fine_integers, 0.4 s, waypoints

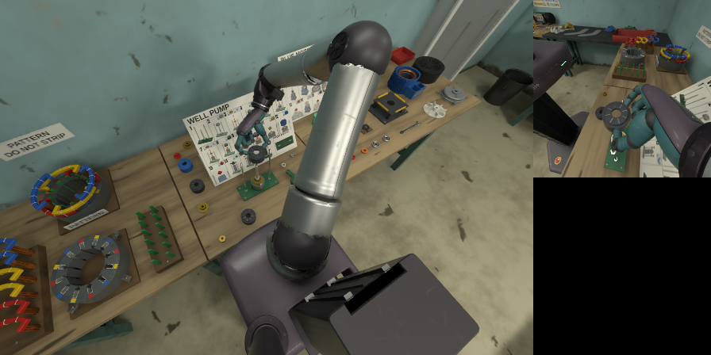R 396 -73 236, -56 7 -83, 12 99 0, 31, tips 15 16 112, 16 78 111, 6 45 63, -10 42 56, -22 42 50. Base. Head -31 60. Camera 0 119 833, 43 -25 -87, -51 -86 0
39591,-7348,23633,-1548,-25433,-456,3078,1531,1577,11169,1553,7776,11126,648,4534,6286,-970,4208,5603,-2191,4173,5047,0,0,0,-5355,10505

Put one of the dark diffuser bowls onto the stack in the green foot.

40186,-7087,12161,224,-25529,12,1532,1611,2513,10982,1692,6855,10876,650,4460,6249,-986,4149,5669,-2158,4176,5035,0,1,0,-5352,10505
